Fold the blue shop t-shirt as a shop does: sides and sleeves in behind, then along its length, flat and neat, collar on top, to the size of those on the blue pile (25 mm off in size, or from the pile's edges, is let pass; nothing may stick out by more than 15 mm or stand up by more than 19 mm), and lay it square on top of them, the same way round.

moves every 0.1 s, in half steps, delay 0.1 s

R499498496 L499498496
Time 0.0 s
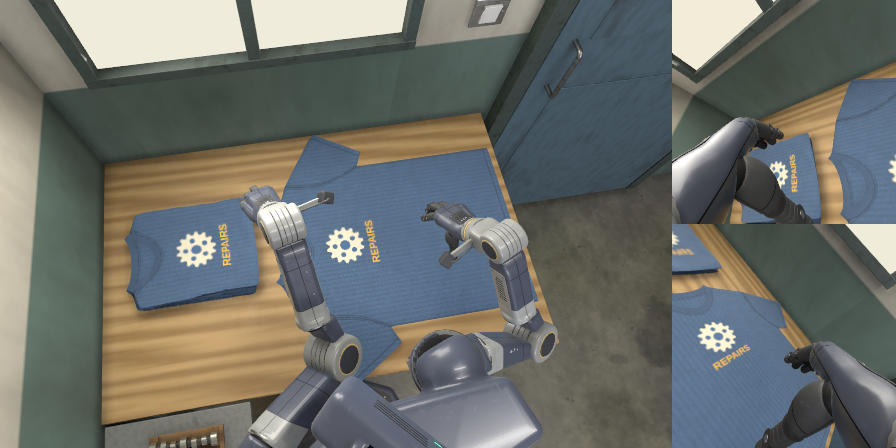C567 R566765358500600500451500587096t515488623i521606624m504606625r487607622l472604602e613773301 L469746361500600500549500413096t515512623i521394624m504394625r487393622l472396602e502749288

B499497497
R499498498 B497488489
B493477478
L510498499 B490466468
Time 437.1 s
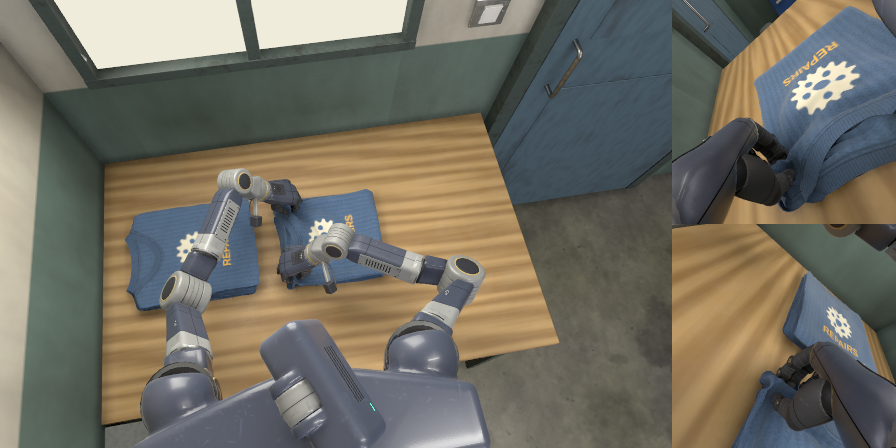C567 R478821350499600500400499491005t518540622i525561626m505560625r487557623l472556609e577773333 L470821400500600501403500474004t517460622i521441626m504441626r487446622l473446609e418773324

Lt501468483m501514494r500504499l500502500
Rt502529485i495477491
Rm500488495
Li502524490
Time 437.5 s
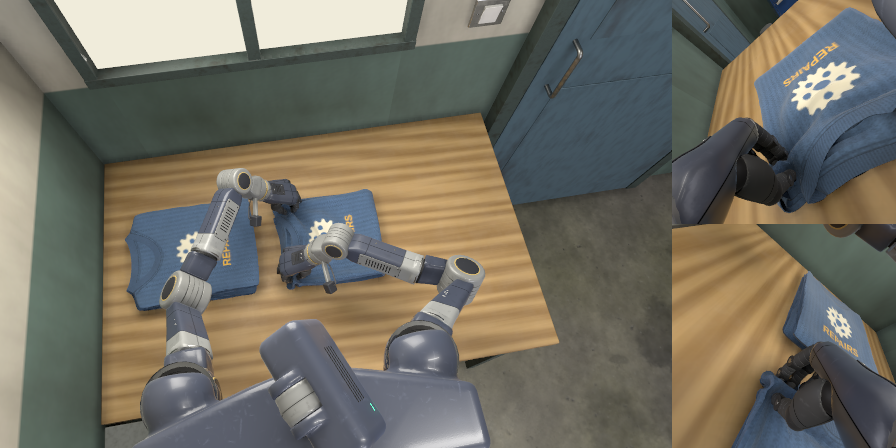C567 R478821350499600500400500491005t517540622i524561626m504560625r487556622l473555609e577773333 L470821400501600500403501474004t516461623i518442626m504443626r487449622l473448609e418773324

R504510499t503530485i497476490l500499500
Rm501488495
Lt503467483
R504508499l500499500 L497510497499500502500
R504506499500500500500r501494497 L497508497m500513494r501506497l500501500
R502500499m500487494 L497502497499500504500i500525489
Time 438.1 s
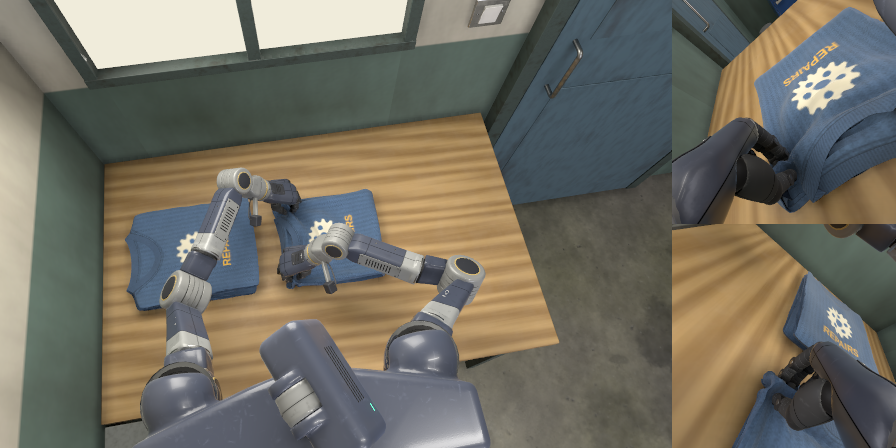C567 R478821350499600500400499491005t517540622i522561627m504559626r487555622l472554609e577773333 L470821400500600500403500474003t517460623i519441626m504443626r487450621l473449609e418772324

R502494499499502502500t503530484l500499500 L497496497500500506500m501514493r501505498
R499488498499502504500i498475489 L497490497500500506500t503466482
R499484496499500504500t503531484 L497484497498500507500
R497482497499500504500 L497480497500498506500
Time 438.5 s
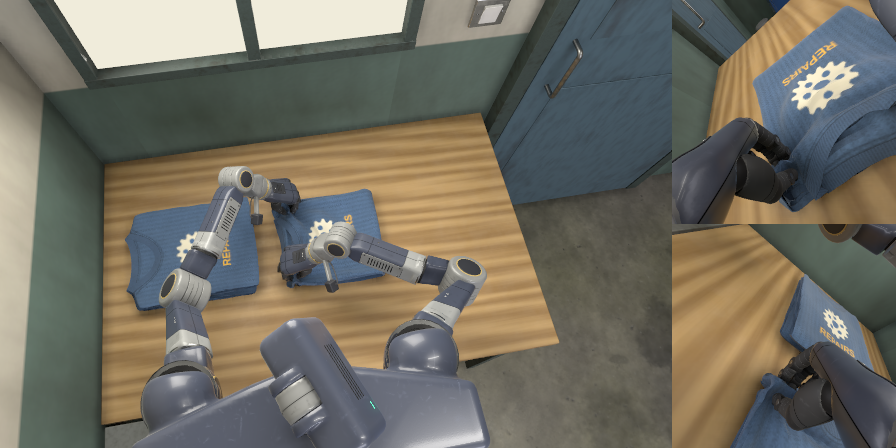C567 R478819350497600499400497491005t517540622i522561627m503559626r487555622l472553609e578773333 L469820399496600499403496475003t519460623i522441627m505443626r488454620l472450609e418772324

R497480497500500506500 L498480499500498506500
R497480497 L498480499499500504500l500501500
R498482499499500504500l500499500 L498480499499500504500
R498482499499500504500 L498482499499500504500
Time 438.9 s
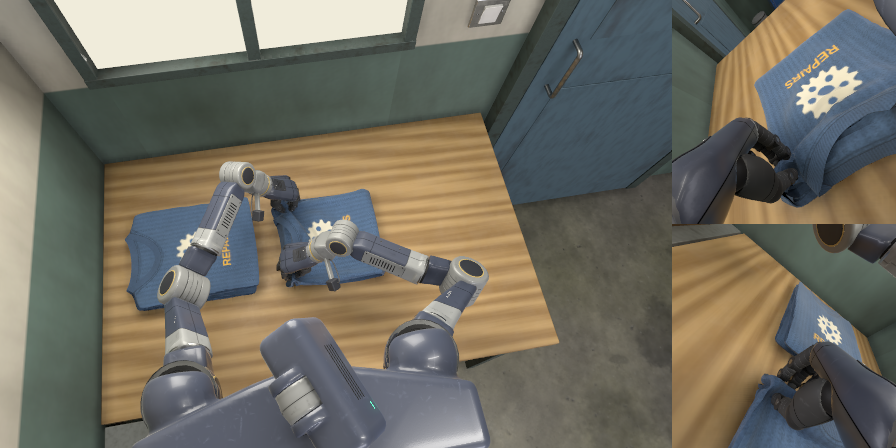C567 R477815350494600499401494491005t517540622i523561627m503559626r487555622l472553609e579773332 L468815399492600498404492474003t519460623i522441627m505443626r488454620l472450609e418770326

R499484496499500504500 L499484496499500504500
R499488498499500504500 L499488496499500504500
R499492498 L498492499
L499496498
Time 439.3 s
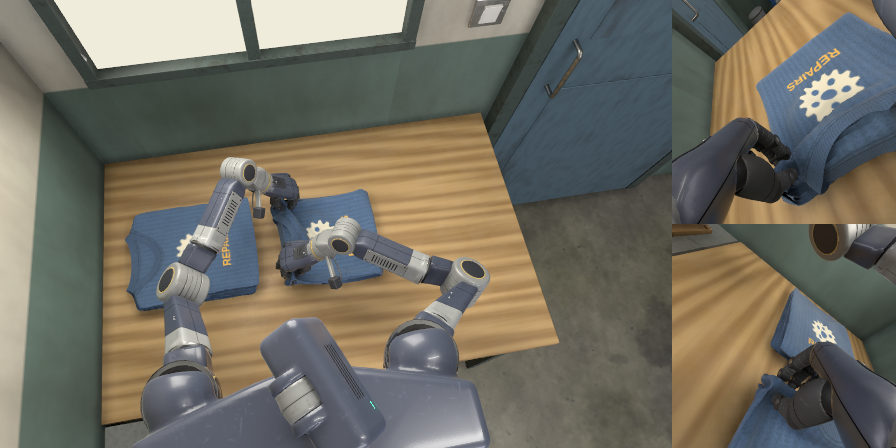C567 R477812350490600498401490491005t517540622i523561627m503559626r487554621l472553609e580773332 L468812399489599498404489474003t519460623i522441627m505443626r488454620l472451609e418768327

hold
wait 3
R498500499
hold
hold
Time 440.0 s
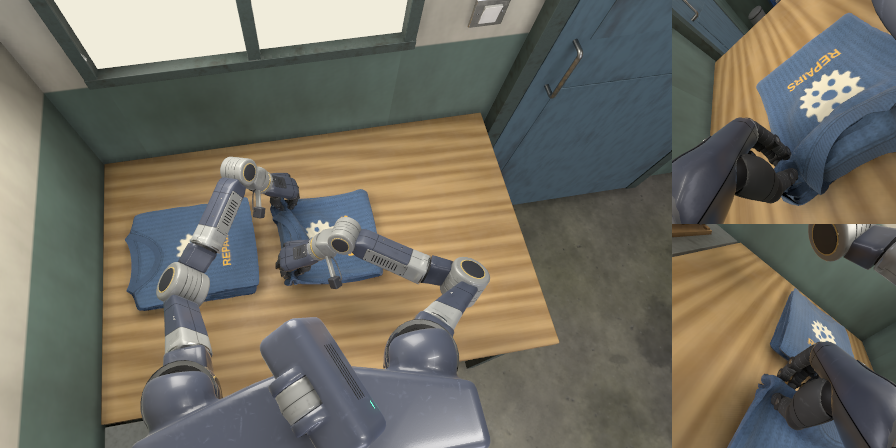C567 R477812350491600498401490491005t517540622i523561627m503559626r487554621l472553609e579773332 L468812399489599498404489474003t519460623i522441627m505443626r488454620l472451609e418768327

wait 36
R499498498501502502500 L498496499501500502500
R497494497 L498494499
R497490497499500504500 L497488497501500504500
R495486497500500506500 L495484497499500504500
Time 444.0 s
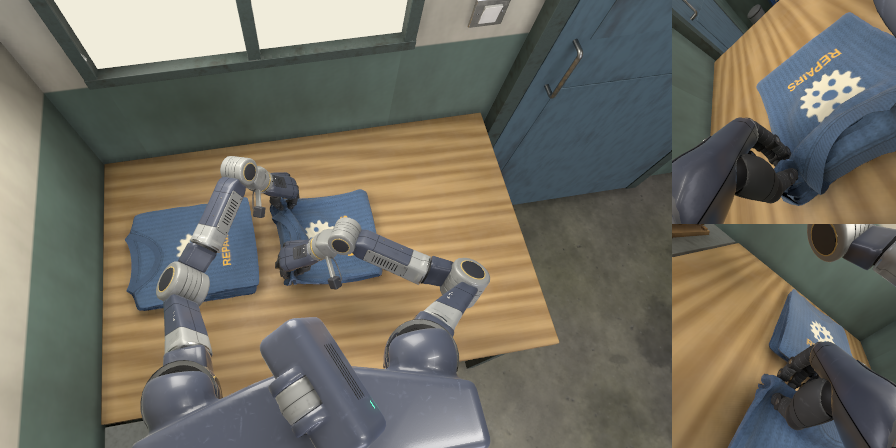C567 R476812350489599498401489491005t517540622i523561627m503559626r487554621l472553609e580773331 L468812399488599498404488474003t519460623i522441627m505443626r488454620l472451609e418767327

R495484497500500506500 L495482497500500506500
R495482497500500506500 L495482497500500506500
R495482497500500508500 L496482499500500506500
R495482497500500508500e504498499 L496482499498500507500
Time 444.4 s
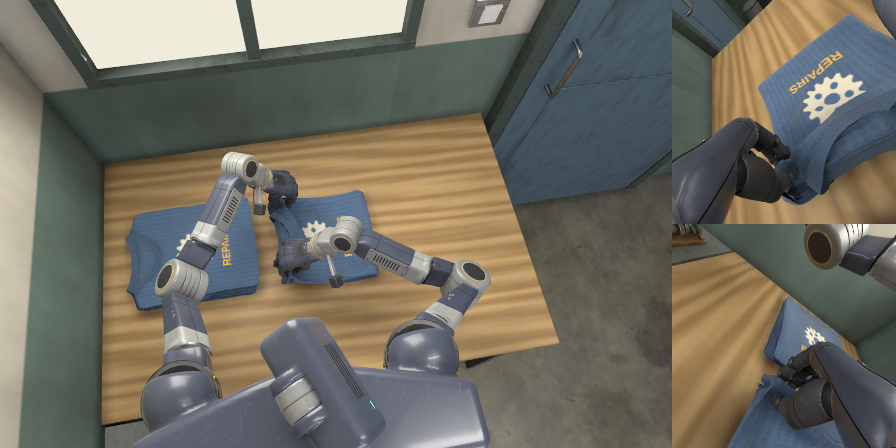C567 R475808350485599497402484491005t517540622i523561627m503559626r487554621l472553609e580774331 L467808399483599497405483474003t519460623i522441627m505443626r488454620l472451609e418765328

R495482497500500508500 L495482497498500507500
R495482497498500507500 L493482498500500506500
R495484497498502507500 L493482498500500506500
R495486497500502506500 L495484497500500506500
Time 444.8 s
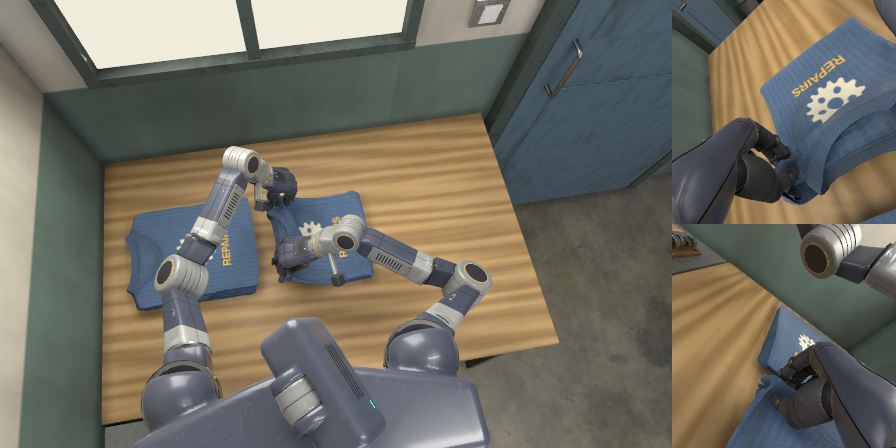C567 R474804350479598496403479492005t517540622i523561627m503559626r487554621l472553609e581774330 L465804399478598496406478474003t519460623i522441627m505443626r488454620l472451609e418762330

R495488497 L497488497
R497492497501500502500 L498492499
hold
R499498498501500502500
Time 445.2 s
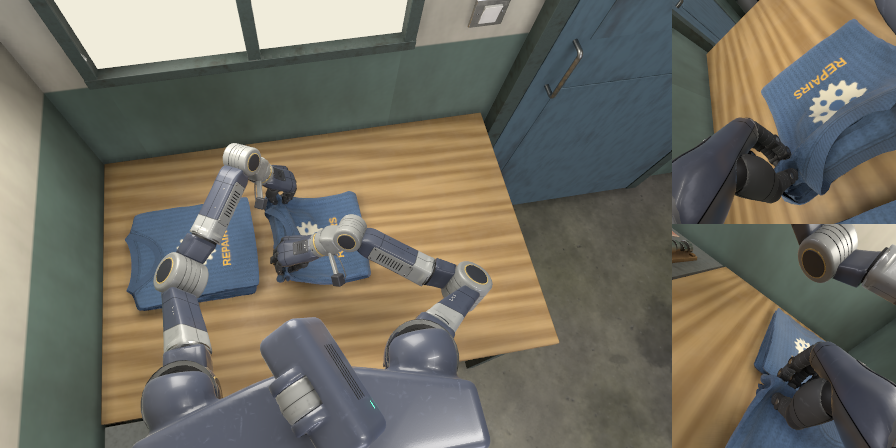C567 R473802350476597496403476492005t517540622i523561627m503559626r487554621l472553609e581774330 L465802399476597496406476474003t519460623i522441627m505443626r488454620l472451609e418761330

hold
hold
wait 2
L497498497501500502500
R496498499 L495498497
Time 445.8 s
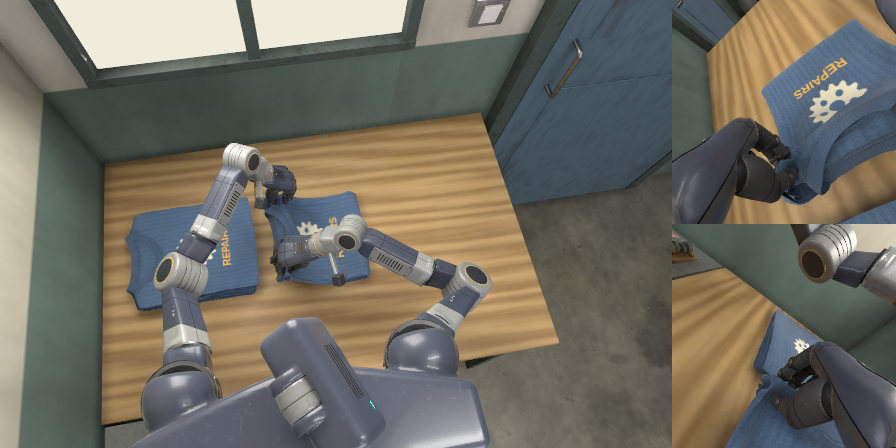C567 R473802350476597496403476492005t517540622i523561627m503559626r487554621l472553609e581775329 L465802399476597496406476474003t519460623i522441627m505443626r488454620l472451609e418761330

R491498498 L493496498
R489498499 L489496499
R487496499 L485496500
R483496498499500502500 L483496498
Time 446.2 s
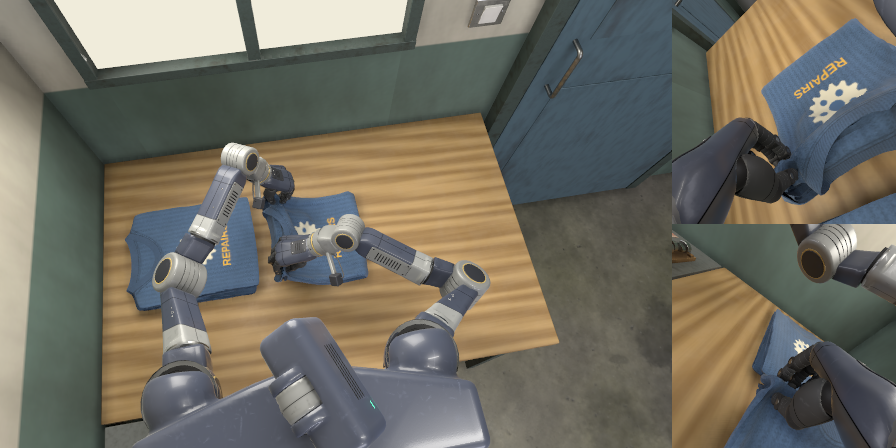C567 R471802350476597496403476492005t517540622i523561627m503559626r487554621l472553609e580775330 L463802399476597496407475474003t519460623i522442627m505443626r488454620l472451609e417761330

R479496497 L481496499499500502500
R477496498501500502500 L477496500
R475496498501500502500 L473496499501500502500
R471496499 L468496498501498502500e483492498
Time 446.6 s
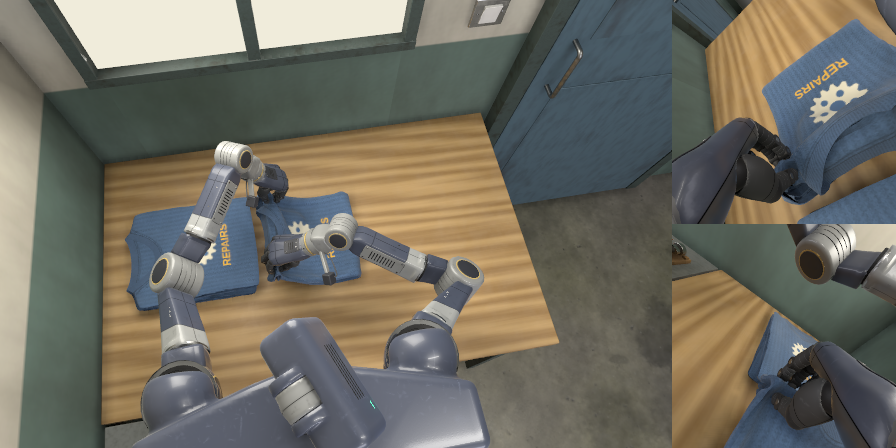C567 R466802350475597495404474492005t517540622i523561627m503559626r487554621l472553609e575775333 L457801400474597496407474474003t519460623i522442627m505443626r488454620l472451609e415760330

R467494498501500504500 L467496498
R465494499 L465494499501500502500
R464496497499500504500e473496517 L464494497499500504500
R464496495 L464496497
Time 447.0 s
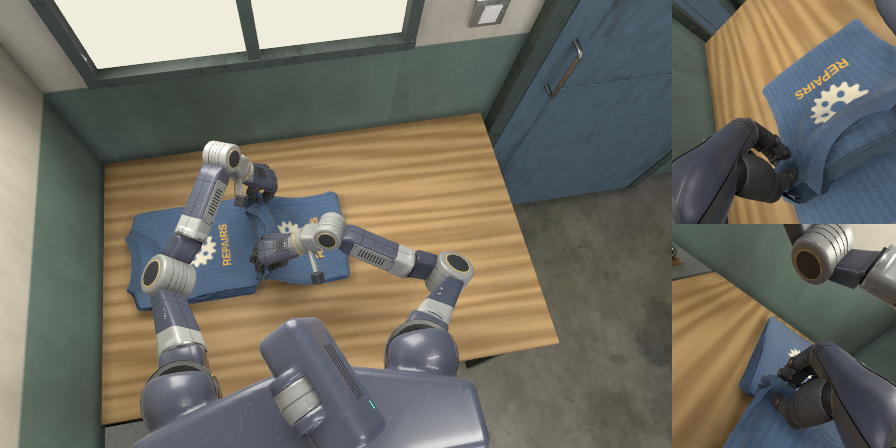C567 R459801350473596495404473492005t517540622i523561627m503559626r487554621l472553609e571775336 L451801400473596495407473474003t519460623i522442627m505443626r488454620l472451609e412759329

R464498495 L464498495501498504500
R463498493501502504500 L463498493
R465498493 L463498493
R465498491 L465498493499500502500
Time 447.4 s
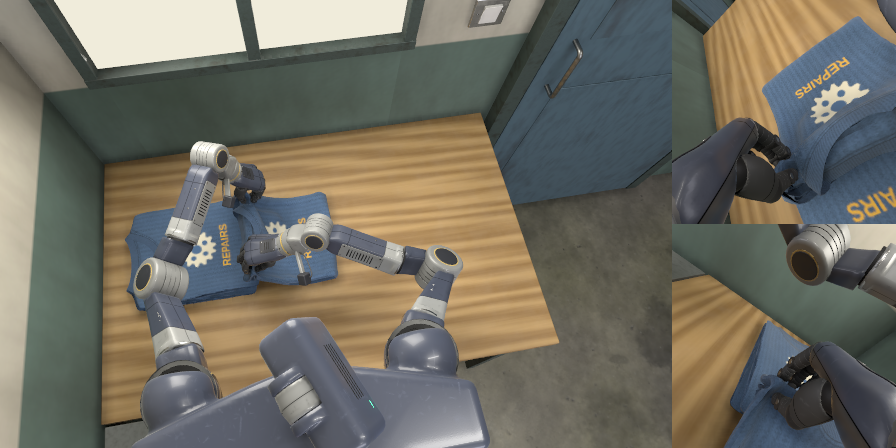C567 R451801349471596495405471493005t517540622i523561627m503559626r487554621l472553609e565774339 L442800399471596495408471473003t519460623i522442627m505443626r488454620l472451609e408759327

R465498491501500502500 L465498491
R465498493 L465498491
R465498493e471492514 L463498493
R465500491501500502500e471492514 L465498493501500502500
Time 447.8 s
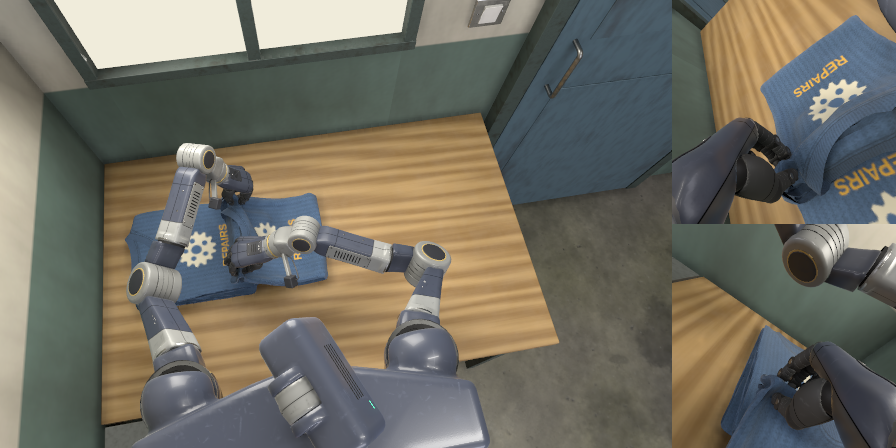C567 R443800348470595495405470492005t517540622i523561627m503559626r487554621l472553609e559774342 L434800397470595495409470473003t519460623i522442627m505443626r488454620l472451609e404760325

R465500491 L465500491
R465498493 L465500491
R465498493501500502500 L463498493501498502500
R463500491 L465498493
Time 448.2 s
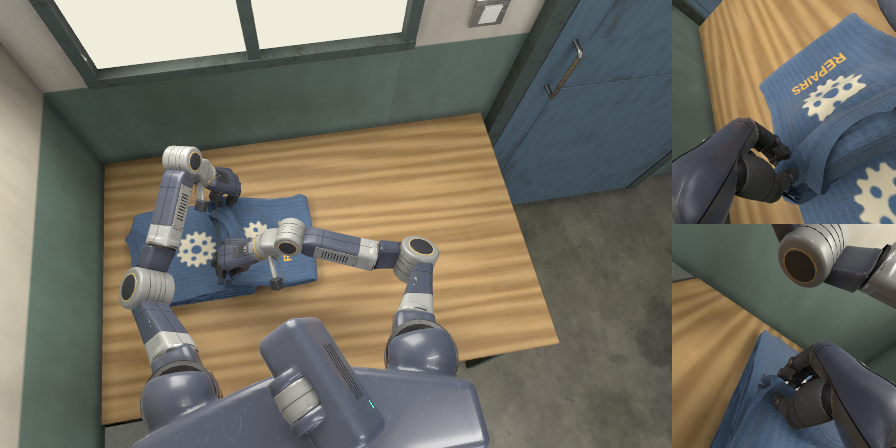C567 R434801346470595495405470492005t517540622i523561627m503559626r487554621l472553609e550772345 L425800396469595495409469473003t519461623i522442627m505443626r488454620l472451609e400760322

R465498491499500504500 L465500493
R465498493 L465500493501500502500e484492494
R465500493 L463500491
R465500491 L465498491501500502500
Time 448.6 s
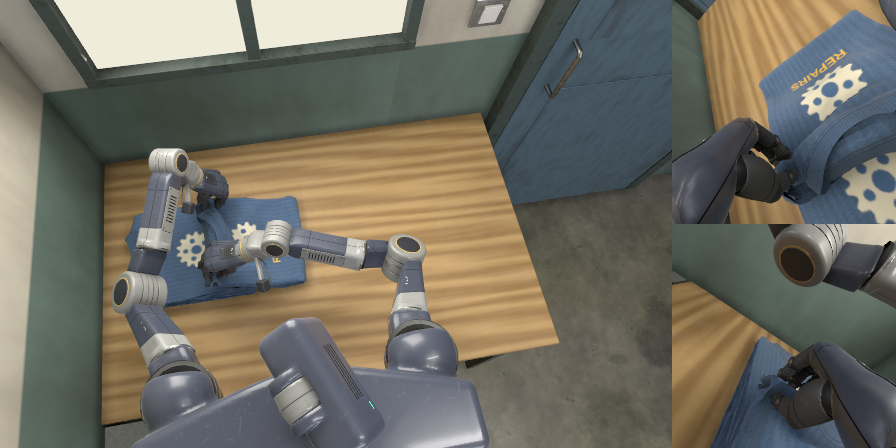C567 R426801345469595494406468492005t517540622i523561627m503559626r487554621l472553609e542771346 L417801395468595495409468472003t519461623i523442627m505443626r488454620l472451609e396760320

R465500491501502502500 L465500491
R465500491e468490504 L465500493499500502500
R466500490501500502500 L465500493
R467502492 L467500492
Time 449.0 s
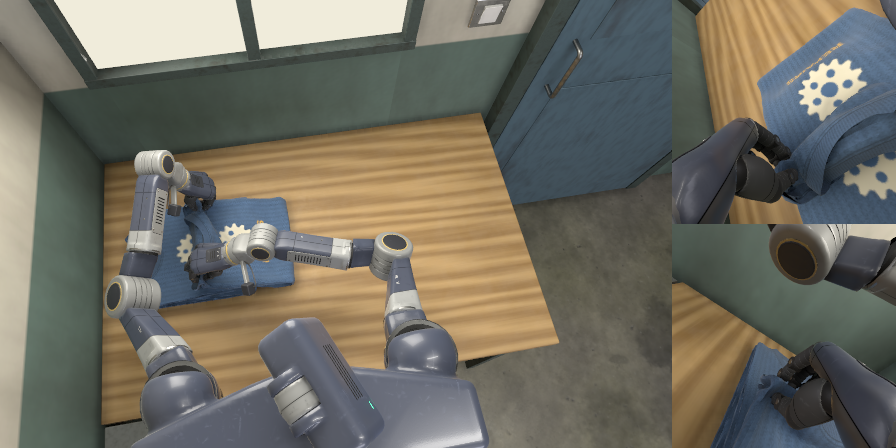C567 R417801343468595494406468492005t517540622i523561627m503559626r487554621l472553609e535770347 L409801393467594494410467472003t519461623i523442627m505443626r488454620l472451609e394759318

R469502493501500504500 L469500492501500502500
R471500493 L469500493
R475500492 L474500494
R478500493 L478500493501498502500
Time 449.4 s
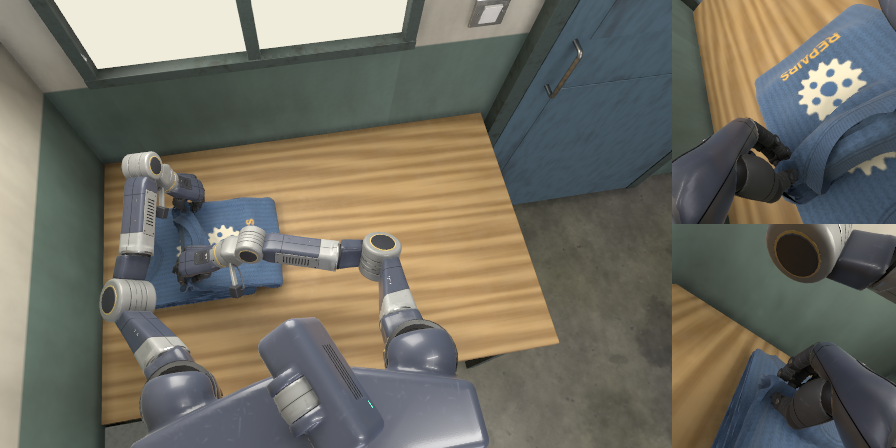C567 R411802342467594494406467492005t517540622i523561627m503559626r487554621l472553609e530770346 L403802392467594494410467472003t519461623i523442627m505443626r488454620l472451609e392759317

R482500494 L482500494
R484500494 L484500496
R488500495 L489498497
R491498496 L491498496
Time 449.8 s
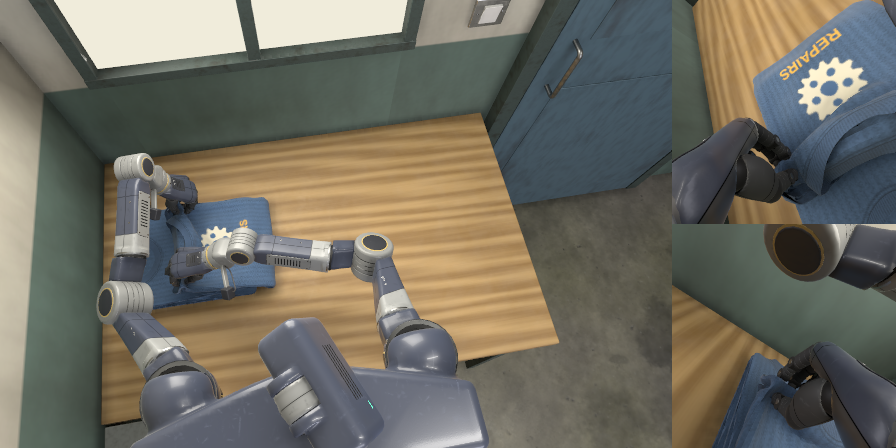C567 R407802342467594494406467492005t517540622i523561627m503559626r487554621l472553609e526769346 L398802391466594494410466472003t519461623i523442627m505443626r488454620l472451609e391759316

R495498497 L495498497
L498498499
R501498498
R501498498499500502500 L501498498
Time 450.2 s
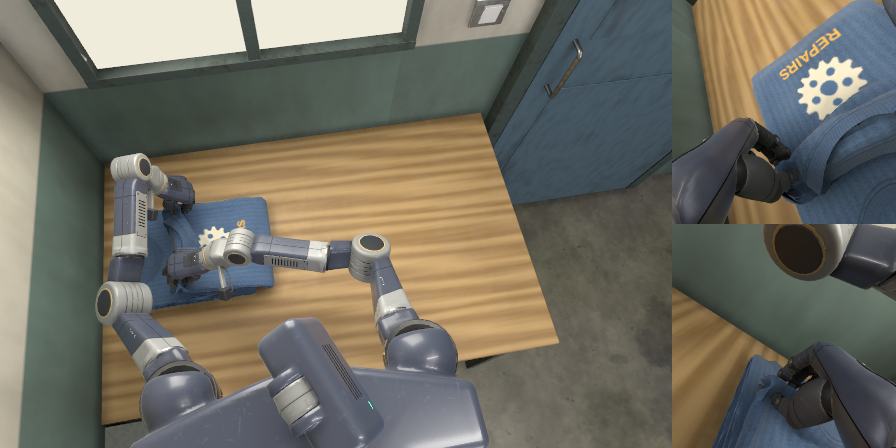C567 R406802341467594495406466492005t517540622i523561627m503559626r487554621l472553609e524769345 L397802391466594494410466472003t519461623i523442627m505443626r488454620l472451609e390759315

hold
hold
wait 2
R503498497 L504498499
hold
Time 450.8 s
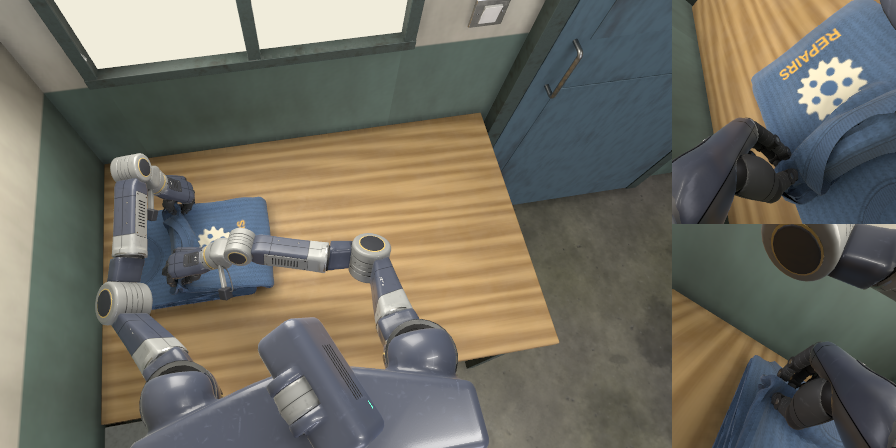C567 R405802341466594494406466492005t517540622i523561627m503559626r487554621l472553609e524769345 L397802391466594494410466472003t519461623i523442627m505443626r488454620l472451609e390759315

R503498497 L503498497
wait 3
R501498498
R498498499 L498498499
R493498498 L493498498
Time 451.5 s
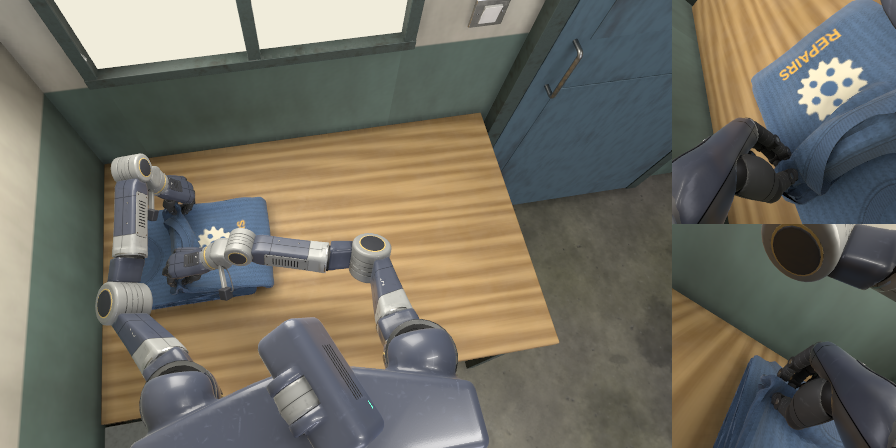C567 R406802341466594494406466492005t517540622i523561627m503559626r487554621l472553609e524769345 L397802391466594494410466472003t519461623i523442627m505443626r488454620l472451609e390759315

R489498497 L489496499
R487498497 L485498498
R483498498 L483498496
R481498497e479488499 L481498497
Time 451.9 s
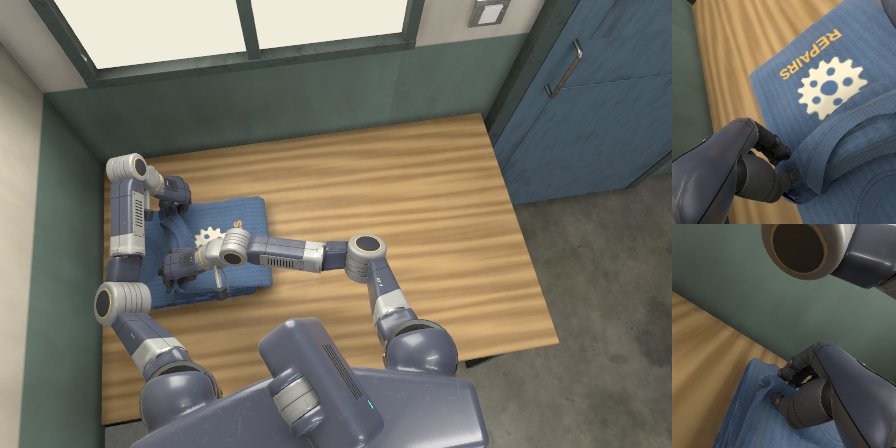C567 R402802341466594494406466492005t517540622i523561627m503559626r487554621l472553609e522768345 L394802391466594494410466472003t519461623i523442627m505443626r488454620l472451609e390759315

R481500497 L479500497
R481500497 L481500497
R482500494 L483500496
R483500496 L483500496
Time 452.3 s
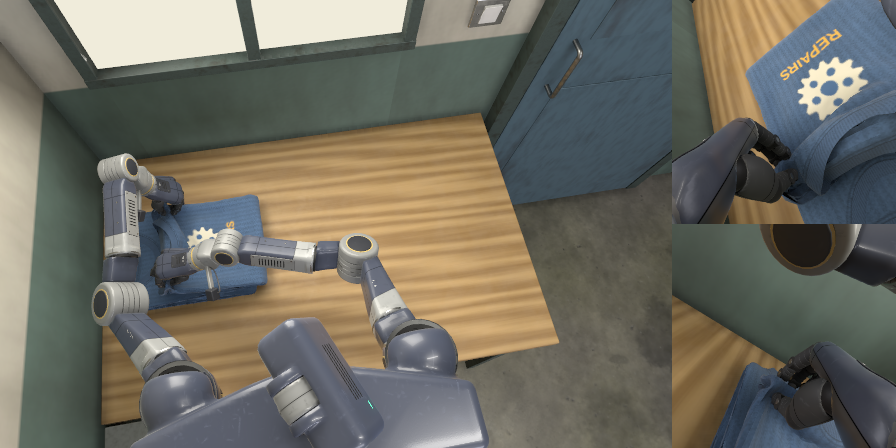C567 R398803341466594494406466492005t517540622i523561627m503559626r487554621l472553609e517767344 L389802390466594494410466472003t519461623i523442627m505443626r488454620l472451609e389757315

R484502496 L484502496
R484502496 L484502496
R484502496 L484502496
R487506497 L486504495
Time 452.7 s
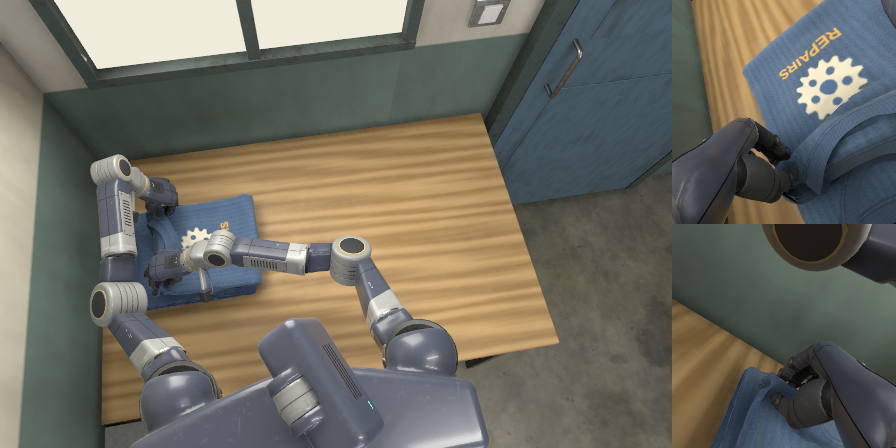C567 R393803340466594494406466492005t517540622i523561627m503559626r487554621l472553609e513766343 L385803390466594494410466472003t519461623i523442627m505443626r488454620l472451609e388757315

R488510495 L486510495
R491514496 L489514497
R491516496 L493516496
R495516497 L497516497
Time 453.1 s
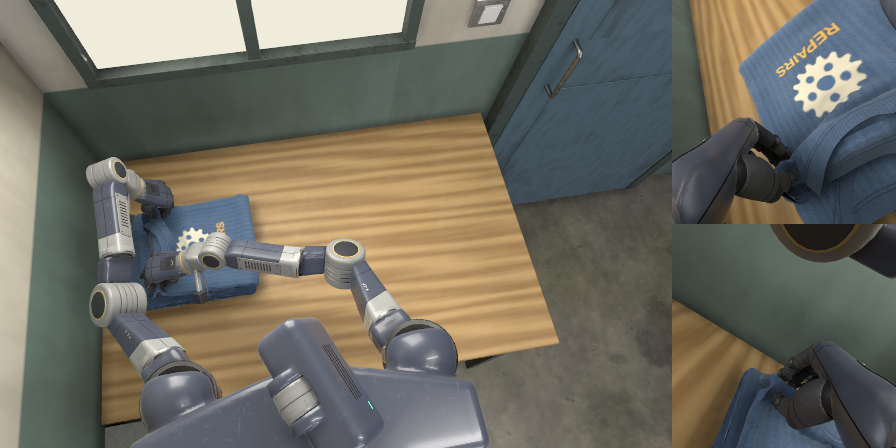C567 R391806340466594494406466492005t517540622i523561627m503559626r487554621l472553609e510766341 L382806389467594494410466472003t519461624i523442627m505443626r488454620l472451609e388757314

R499516496 L499516498
R501514496 L501512498i497525489
R503510497 L501510498
R504508499 L501508498
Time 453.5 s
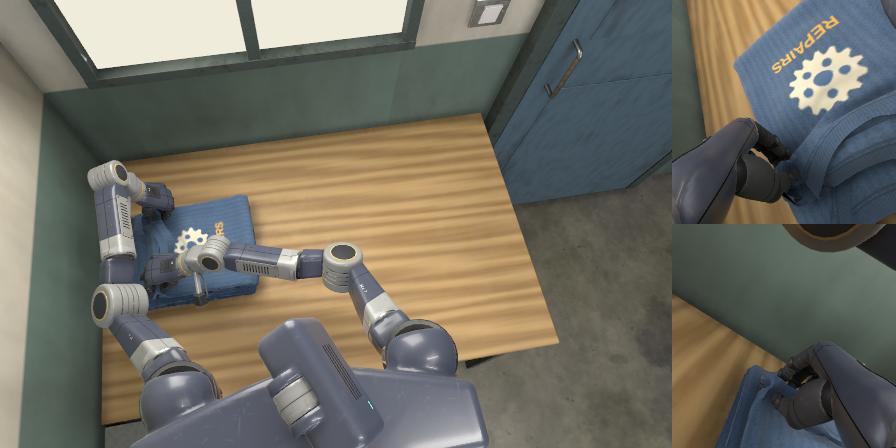C567 R390810340466594494406466492005t517540622i523561627m503559626r487554621l472553609e508768339 L381809389466594494410466472003t519461624i521442627m505443626r488454620l472451609e389758314

R502506499 L502506499
hold
Li499525489
hold
Lm500514494
Lt502465481
R502498499t502527487i496478491m501489495r501498499l500502500 L502500499t501469484i499522490m500511494r500499501l499498501
